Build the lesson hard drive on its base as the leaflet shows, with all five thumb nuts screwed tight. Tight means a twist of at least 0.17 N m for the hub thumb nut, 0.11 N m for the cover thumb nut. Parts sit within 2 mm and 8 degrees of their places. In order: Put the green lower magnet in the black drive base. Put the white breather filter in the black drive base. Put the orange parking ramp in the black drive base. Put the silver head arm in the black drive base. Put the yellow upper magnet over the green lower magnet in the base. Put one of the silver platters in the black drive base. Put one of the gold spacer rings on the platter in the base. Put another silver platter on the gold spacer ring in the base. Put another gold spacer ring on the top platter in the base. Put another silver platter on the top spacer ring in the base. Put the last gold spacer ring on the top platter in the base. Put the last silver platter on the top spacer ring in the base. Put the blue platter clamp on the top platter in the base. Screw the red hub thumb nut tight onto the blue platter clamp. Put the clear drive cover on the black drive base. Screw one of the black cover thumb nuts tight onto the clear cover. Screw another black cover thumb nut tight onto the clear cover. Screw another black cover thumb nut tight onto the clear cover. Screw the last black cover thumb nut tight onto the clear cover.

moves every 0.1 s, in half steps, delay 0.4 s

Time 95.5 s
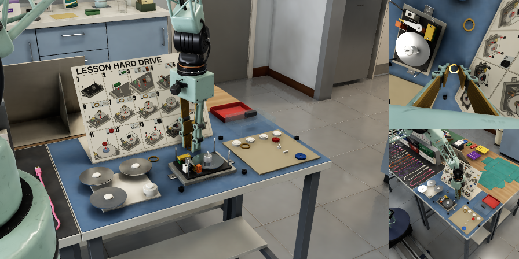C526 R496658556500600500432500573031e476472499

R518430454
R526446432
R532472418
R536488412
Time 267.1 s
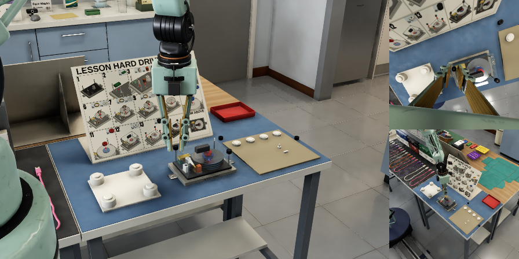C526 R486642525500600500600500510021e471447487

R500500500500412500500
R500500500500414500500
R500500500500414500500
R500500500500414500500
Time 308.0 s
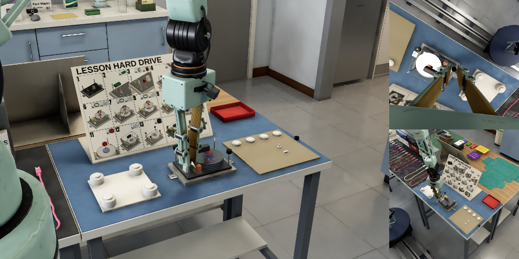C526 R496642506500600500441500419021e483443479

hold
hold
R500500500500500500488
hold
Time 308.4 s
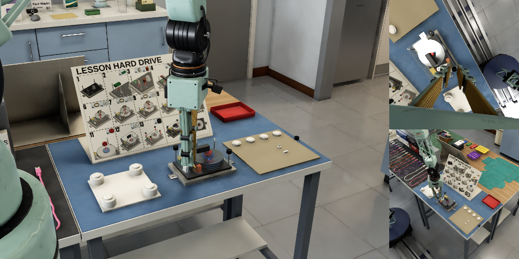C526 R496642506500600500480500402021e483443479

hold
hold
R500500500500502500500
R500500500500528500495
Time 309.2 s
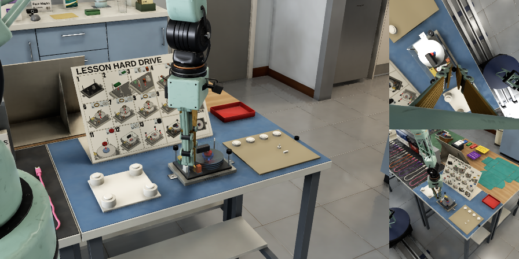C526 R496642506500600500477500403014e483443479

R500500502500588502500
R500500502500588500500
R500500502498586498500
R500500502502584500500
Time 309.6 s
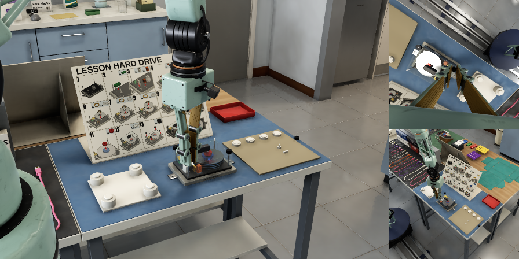C526 R496642506500600500433500425014e483443480

R500500502502586502500
R500500502500586500500
R500500502498586500500
R500500502500586500500
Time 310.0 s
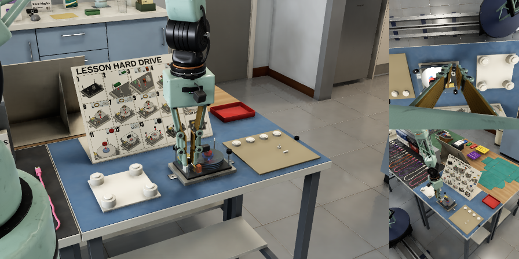C526 R496642506500600499401500487014e483444479

R500500500504586498500
R500500502500586500500
R502500502498586500500
R502500500500586502500
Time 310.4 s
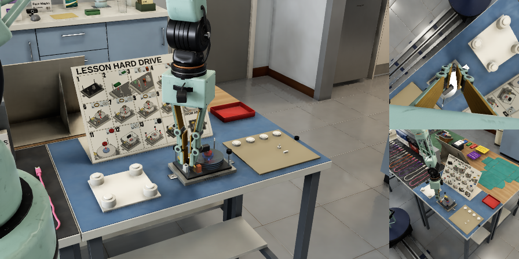C526 R496642506500600499412500548014e483444479

R500500500502586498500
R502500500502586498500
R500500500498586500500
R500500500500588502500
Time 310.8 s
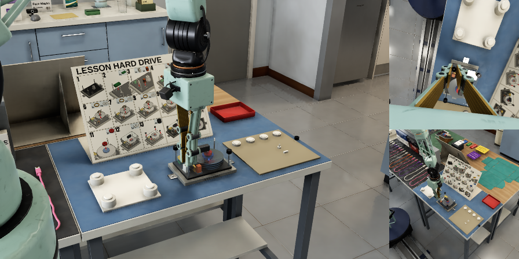C526 R496642506499600499457501590014e483444479

R500500500500588500500
R502500500500586498500
R502500500500588500500
R500500500500588502500
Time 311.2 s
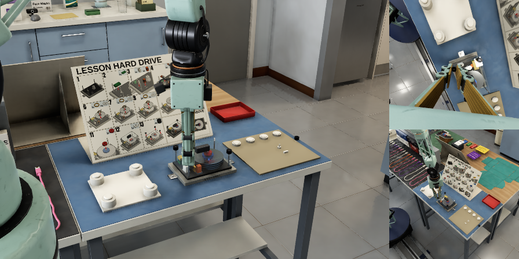C526 R496643506499600500518501598014e483444479

R500500500500588500500
R502500500500586498500
R500500500500586498500
R500500500502588502500
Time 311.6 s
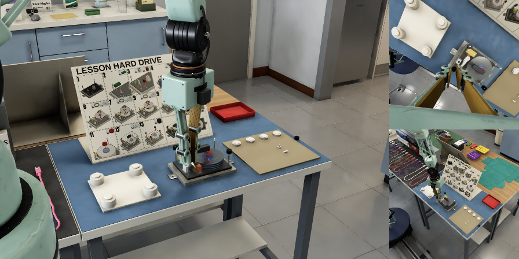C526 R496643506500600500573500569014e483444479

R500500500500586502500
R500500500498558500500
R500500500500524498500
hold
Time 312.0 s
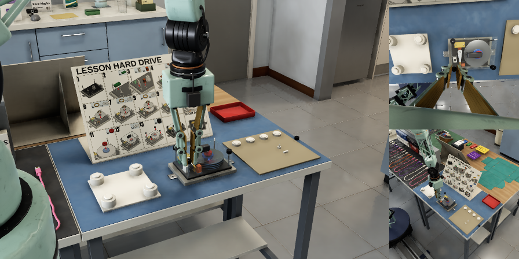C526 R496643506500600501599500514014e483443479

hold
R500500500496502502515
R500500500498500500507
hold
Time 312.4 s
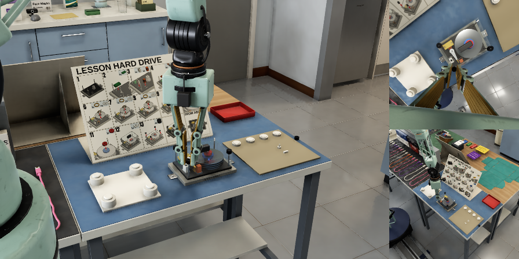C526 R496643506500600500598500480014e483444480

hold
hold
R500500500500472500500
R500500500500438500500
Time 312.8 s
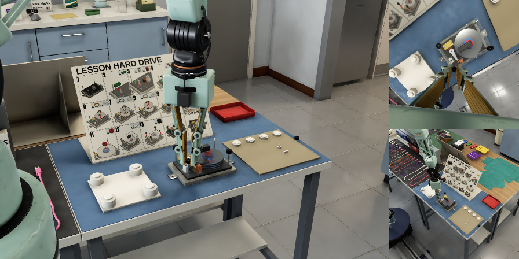C526 R496643506500600499598500479020e483444480

R500500500500418500500
R500500500500414500500
R500500500500414500500
R500500500500414500500
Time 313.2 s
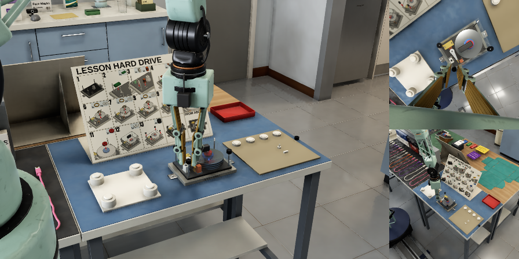C526 R496643506500600500600500493021e483444480

R500500500500414500500
R500500500500414500500
R500500500500414500500
R500500500500414500500
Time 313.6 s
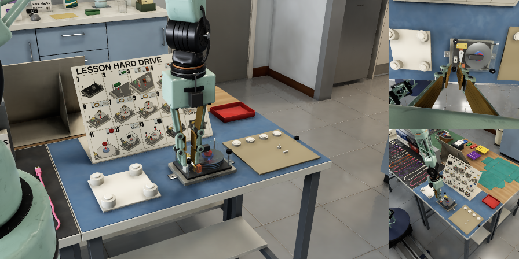C526 R496643506500600500589500545021e483444480

R500500500500414500500
R500500500500414500500
R500500500500414500500
R500500500500414500500
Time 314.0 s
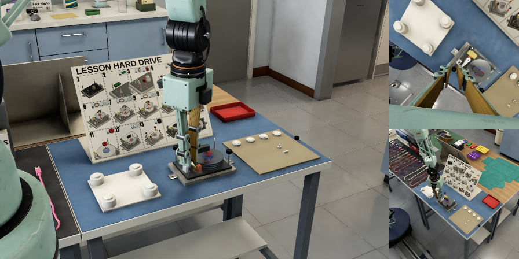C526 R496643506500600500538500592021e483444480

R500500500500414500500
R500500500500414500500
R500500500500414500500
R500500500500414500500
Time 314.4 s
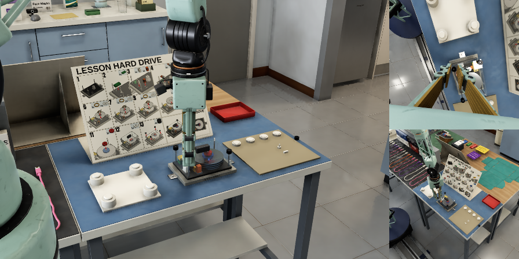C526 R496643506500600500477500597021e483444479

R500500500500414500500
R500500498500414500500
R500500498500414498500
R500500500500414498500
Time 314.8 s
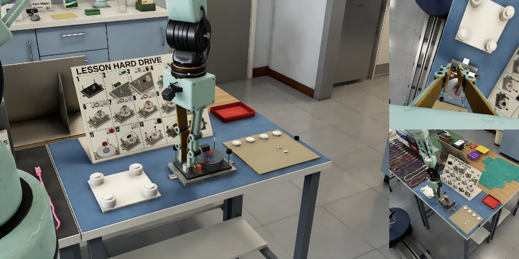C526 R496643506500600500429500571021e483444479

R500500502500414500500
R502500500500414500500
R502500500500414500500
R500500500500414500500
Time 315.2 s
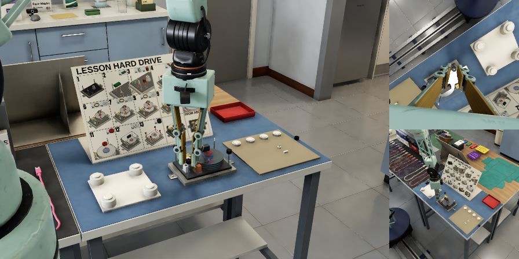C526 R496643506500600500400500508021e483443480

R500500500500414500500
R500500500500414500500
R500500500500414500500
R500500500500416500500
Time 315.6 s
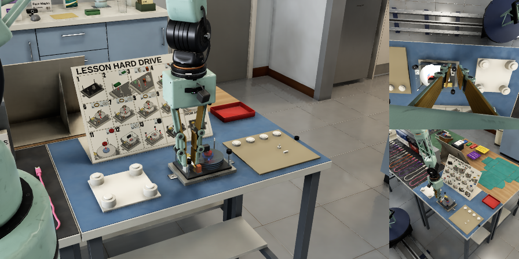C526 R496642506500600500415500448021e483444479

R500500500500442500500
R500500500500476500500
hold
hold
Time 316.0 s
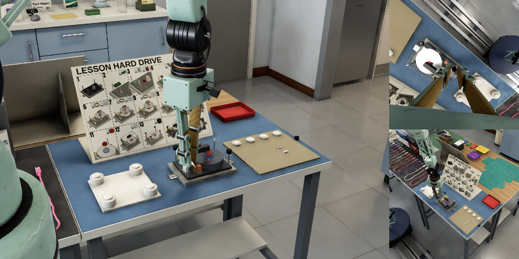C526 R496643506500600500462500408021e483444479

R500500500500500500488
hold
hold
hold
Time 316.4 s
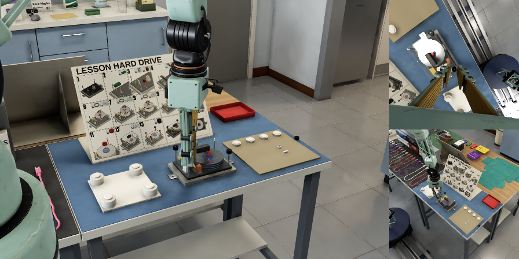C526 R496643506500600500479500402021e483444480

R500500500500504500500
R500500500500528500500
R500500500500560500495
R500498500500580500500
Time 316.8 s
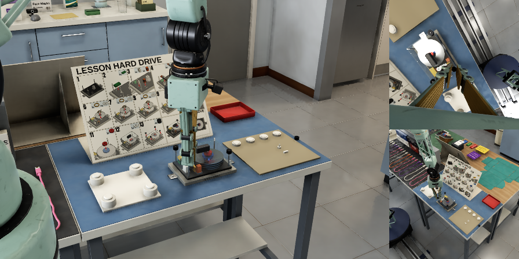C526 R496643506500600500479500402014e483444479

R500498500500586500500
R500498500500586500500
R500498500500584500500
R500498500500584500500
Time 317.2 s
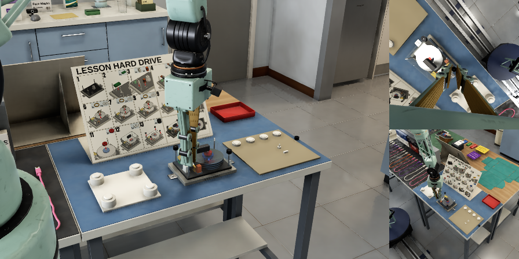C526 R496643506500600500446500416014e483444479

R500500500500584500500
R500500500500586500500
R500500500500586500500
R500498500500584502500
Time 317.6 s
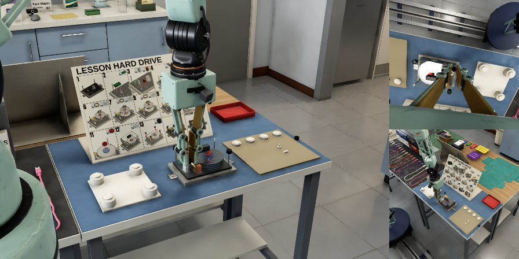C526 R496643506500600500407500463014e483444480

R500498500500584502500
R500498500500586500500
R500500500500586498500
R500500500500584500500
